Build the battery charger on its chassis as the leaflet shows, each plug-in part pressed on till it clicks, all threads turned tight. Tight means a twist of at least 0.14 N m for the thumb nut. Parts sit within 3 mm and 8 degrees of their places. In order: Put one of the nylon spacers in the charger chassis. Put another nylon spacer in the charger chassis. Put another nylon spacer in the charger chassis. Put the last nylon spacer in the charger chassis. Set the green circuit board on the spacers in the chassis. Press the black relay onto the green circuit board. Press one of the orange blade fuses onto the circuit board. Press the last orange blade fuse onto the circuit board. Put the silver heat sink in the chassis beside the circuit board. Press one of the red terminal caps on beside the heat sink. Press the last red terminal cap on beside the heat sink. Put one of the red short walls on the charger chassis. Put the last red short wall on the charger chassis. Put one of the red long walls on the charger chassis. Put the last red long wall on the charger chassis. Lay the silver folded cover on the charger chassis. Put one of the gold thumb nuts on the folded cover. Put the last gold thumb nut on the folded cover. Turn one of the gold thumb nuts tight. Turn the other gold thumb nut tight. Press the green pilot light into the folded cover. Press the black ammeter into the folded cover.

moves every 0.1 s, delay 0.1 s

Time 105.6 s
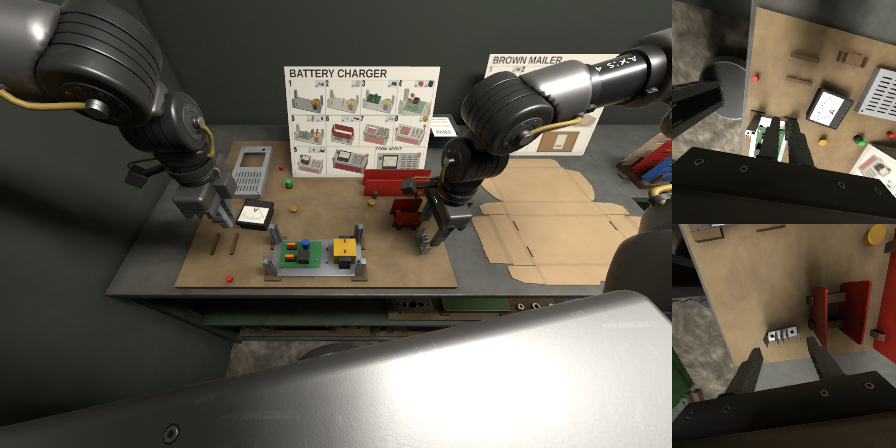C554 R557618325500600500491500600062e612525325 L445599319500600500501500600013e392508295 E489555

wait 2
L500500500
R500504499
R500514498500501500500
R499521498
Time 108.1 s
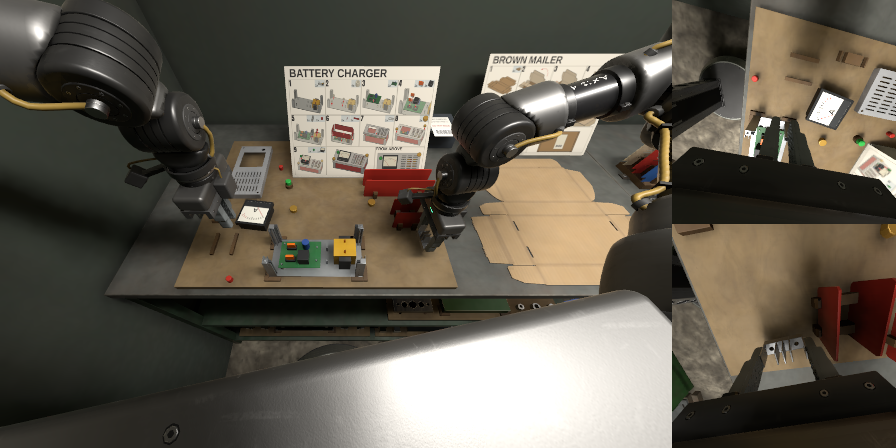C554 R556617324500600500492500600055e611526326 L445599319500600500501500600013e392508295 E489555

R483452497500501500500e489460491
R466465495e469466503
R452480493499502500500e451476514
R444493493499502500500e442485519
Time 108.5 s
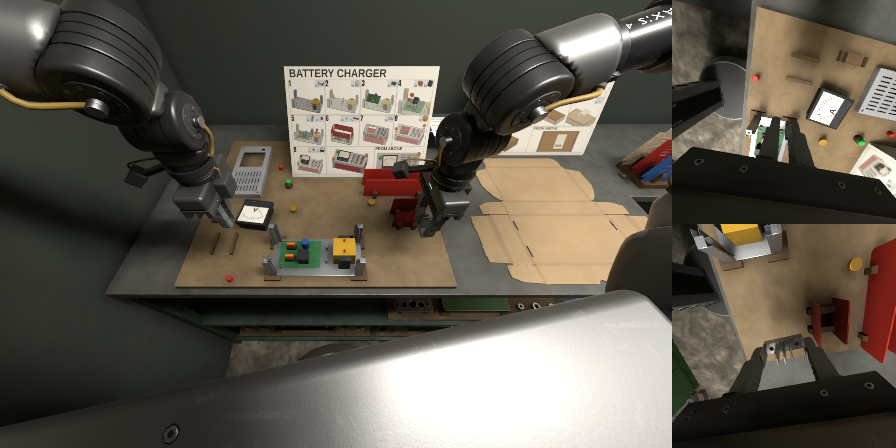C554 R544605323500600500493500600055e600513327 L445599319500600500501500600013e392508296 E489555

R442498492500502500500e438490518
R443500491500502501500e438494514
R444500491500502501500e440496510
R443500491500502501500e440497506
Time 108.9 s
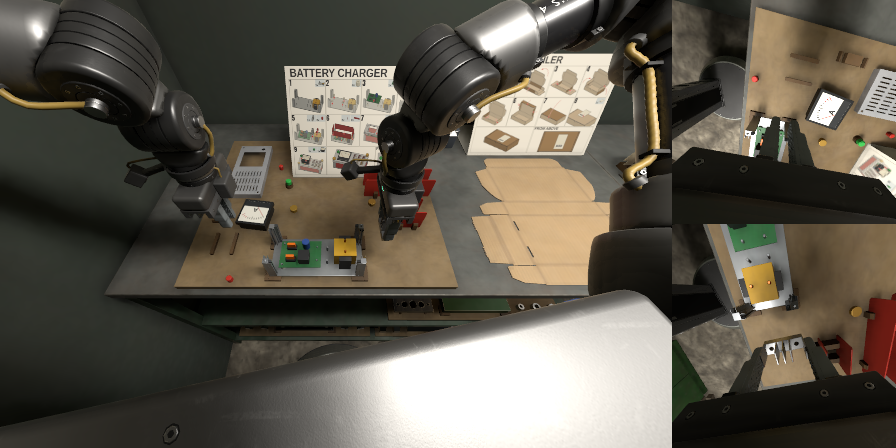C554 R521605319500600500496500600055e575509332 L445599319500600500501500600013e392508295 E489555

R444502491500502500500
R444506492500502500500
R452516493500502501500
R467530495
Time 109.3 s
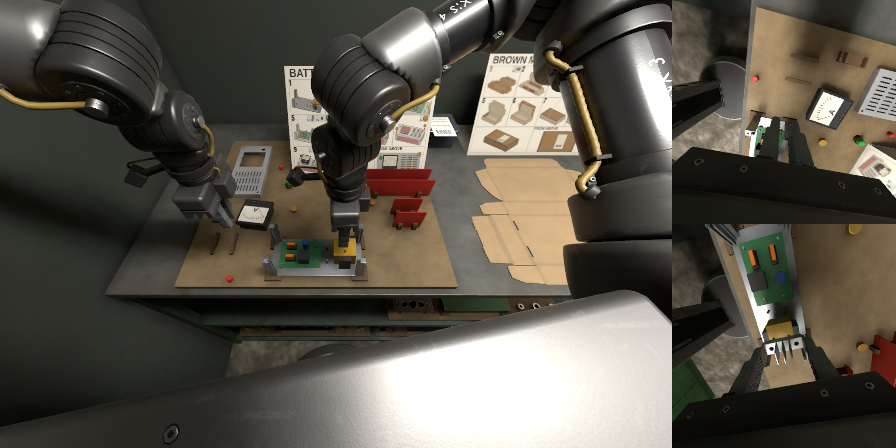C554 R500608316501600500499500600055e552512334 L445599319500600500501500600013e392508295 E489555

R483535497500501501500
R494529500
R500517501
R501507500e498502500
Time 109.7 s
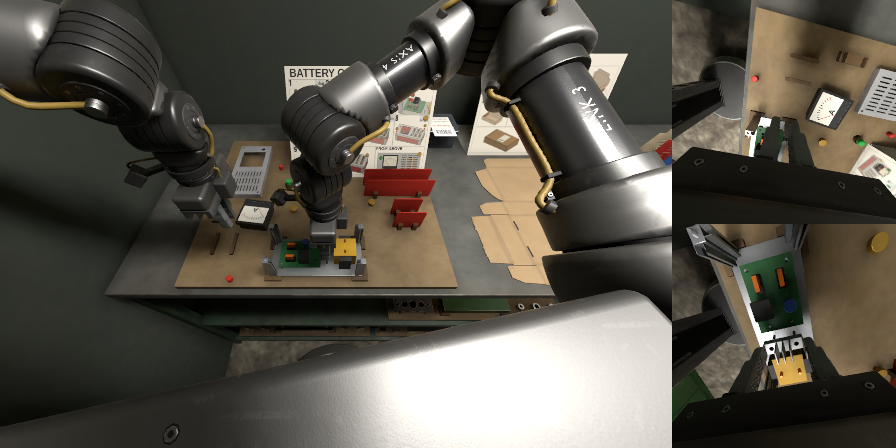C554 R495619315500600500500500600055e545521336 L445599319500600500501500600013e392508295 E489555

hold
hold
hold
hold
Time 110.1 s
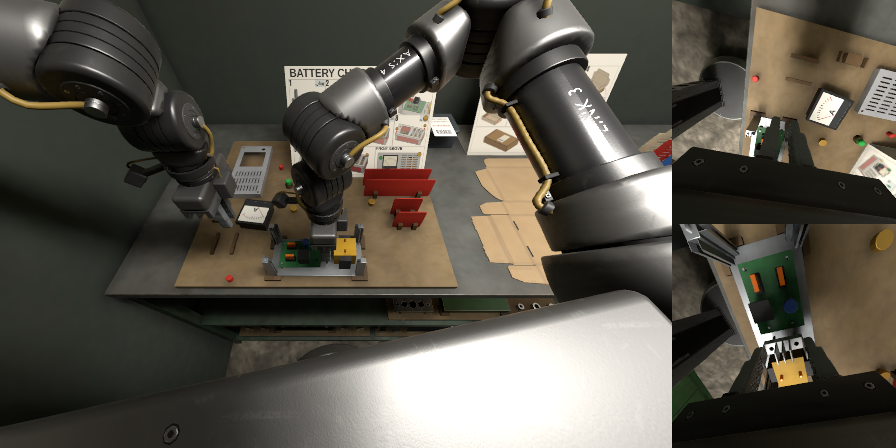C554 R495619315500600500500500600055e545520336 L445599319500600500501500600013e392508295 E489555

hold
hold
hold
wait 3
R500504500
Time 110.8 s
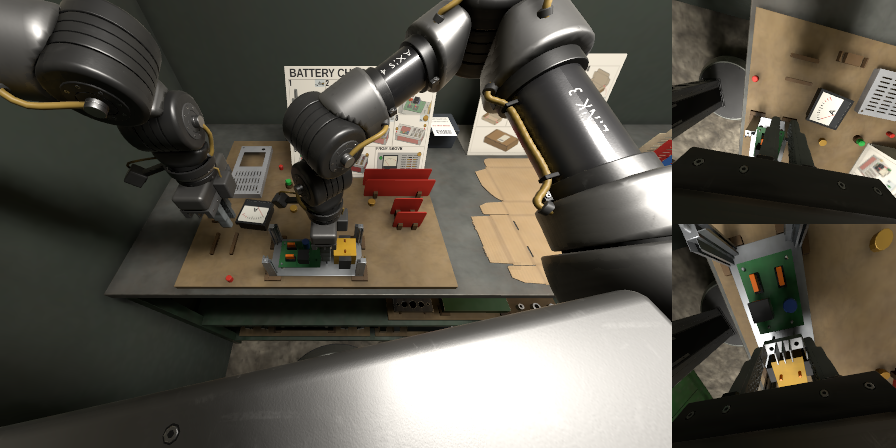C554 R495619315500600500500500600055e545520336 L445599319500600500501500600013e392508295 E489555

R500509500
R500511499501500500500
R500509499
R500508500
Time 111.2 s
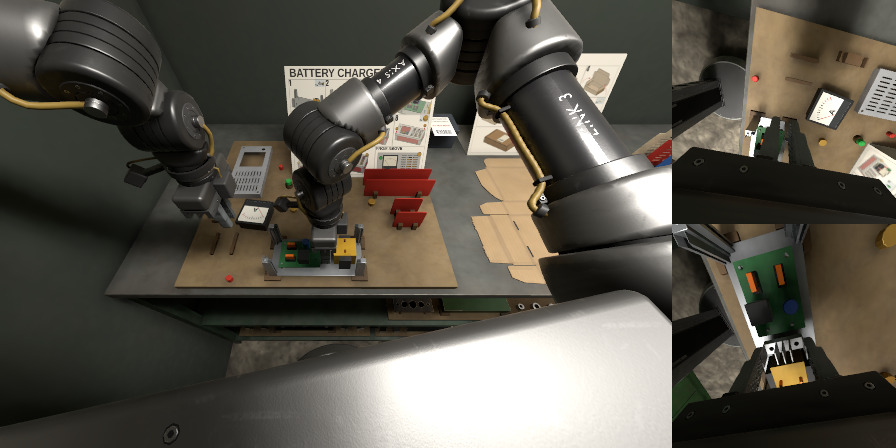C554 R495623315500600501500499600055e543523336 L445599319500600500501500600013e392508295 E489555

R500509500
R500510500
R500509500
R500505500
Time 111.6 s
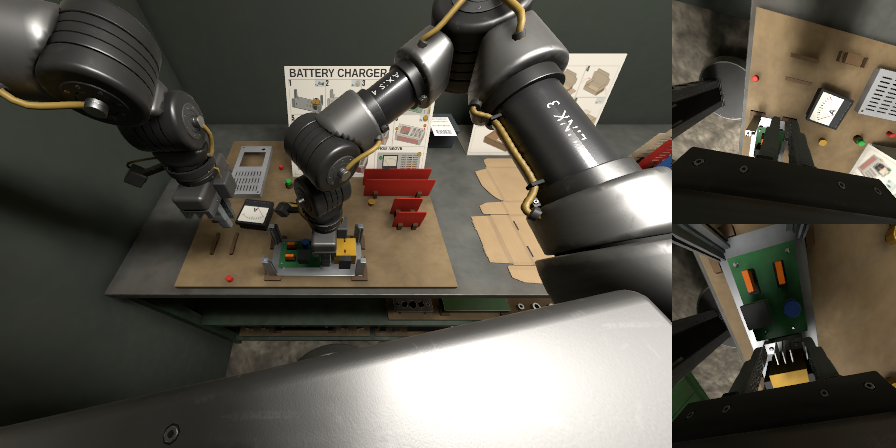C554 R495627315500600501500499600055e542527337 L445599319500600500501500600013e392508295 E489555

hold
hold
R500501500500500500510
R500501500500500500508
hold
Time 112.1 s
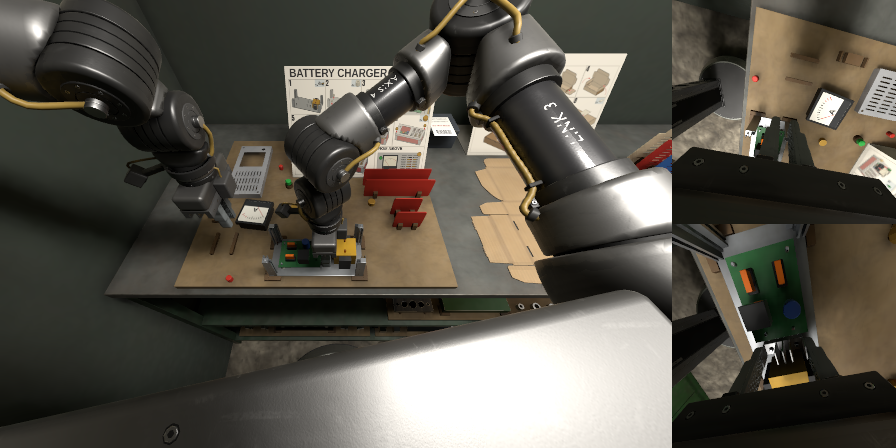C554 R495627315500600500500500600064e542527337 L445599319500600500501500600013e392508295 E489555

hold
R501489500 L498507494500500500505
R502470501 L493520484
R508459509 L488532474500499500511
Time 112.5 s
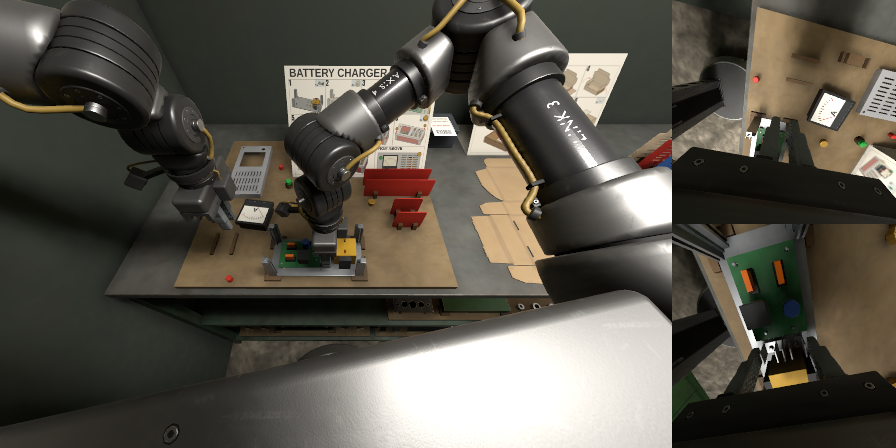C554 R495622315500600501500499600063e544523336 L444602316500600500501500600018e390510296 E489555

R518460522 L486538468
R528470534e544477497 L486539469500499500504
R534479542e547485498 L488538472
R537484545e545490497 L492532479
